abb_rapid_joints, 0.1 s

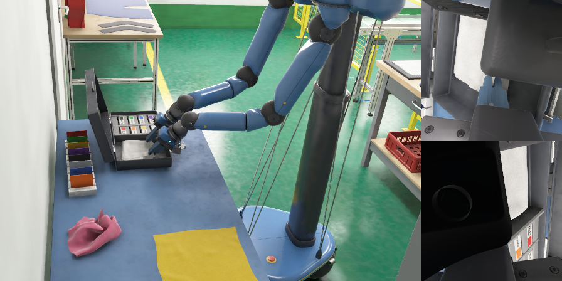R joints -21 16 69 -22 -50 -58, 641 -64 35, 64 -5 -76, 76 -1 65, 4. L joints -16 15 69 6 -43 -83, 642 32 34, 62 -26 -74, -77 1 -64, 2. Torso joints 745. Base. Camera 887 1754 1102, -24 -83 -50, -97 23 8
T_ROB_R: MoveAbsJ [-21.4,15.9,69.1,-21.8,-49.9,-58.1], vmax, fine, tool0;
T_ROB_R: g_MoveTo 4.3;
T_ROB_L: MoveAbsJ [-16.4,15.2,69.1,6.5,-42.6,-82.6], vmax, fine, tool0;
T_ROB_L: g_MoveTo 2.2;
Set_torso [744.9];
Set_base [0.0,0.0,0.0];

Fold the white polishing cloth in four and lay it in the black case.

T_ROB_R: MoveAbsJ [-21.5,15.6,69.5,-21.8,-50.0,-58.1], vmax, fine, tool0;
T_ROB_R: g_MoveTo 20.3;
T_ROB_L: MoveAbsJ [-16.5,14.7,69.3,6.3,-42.0,-82.5], vmax, fine, tool0;
T_ROB_L: g_MoveTo 20.2;
Set_base [0.1,-0.1,0.0];
